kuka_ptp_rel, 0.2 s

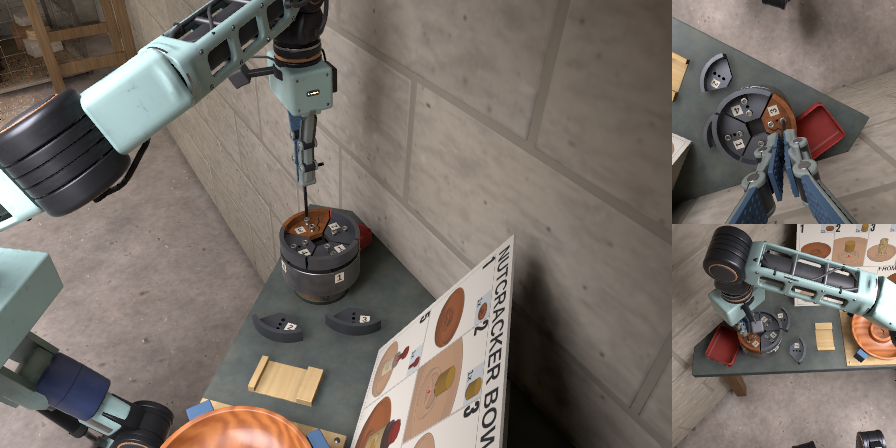R joints 11 62 93 76 -63 99 -146, 499 286 203, 0 1 -100, -57 82 0, 4. Torso joints 243. Base. Camera 670 -415 674, -14 77 -62, 99 16 -1

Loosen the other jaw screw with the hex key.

PTP_REL {A1 0.59, A2 -0.29, A3 0.03, A4 0.48, A5 0.34, A6 -0.18, A7 3.87}
GRIP(0.0)
